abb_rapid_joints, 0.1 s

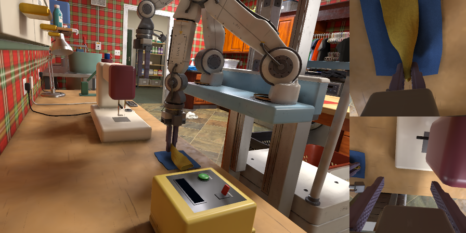R joints 11 1 129 0 50 -11, 560 -238 275, 0 0 -100, 0 -100 0, 80. L joints -44 45 132 -4 4 137, 504 -30 27, 0 0 -100, 100 -1 0, 10. Torso joints 709. Camera 842 669 344, -43 -87 -24, -90 42 8
T_ROB_R: MoveAbsJ [10.7,0.5,129.3,0.0,50.2,-10.7], vmax, fine, tool0;
T_ROB_R: g_MoveTo 80.0;
T_ROB_L: MoveAbsJ [-44.1,44.6,131.6,-3.8,3.9,137.4], vmax, fine, tool0;
T_ROB_L: g_MoveTo 10.1;
Set_torso [709.4];

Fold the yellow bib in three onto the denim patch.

T_ROB_L: MoveAbsJ [-44.9,45.4,130.7,-3.1,3.8,137.5], vmax, fine, tool0;
T_ROB_L: g_MoveTo 5.4;
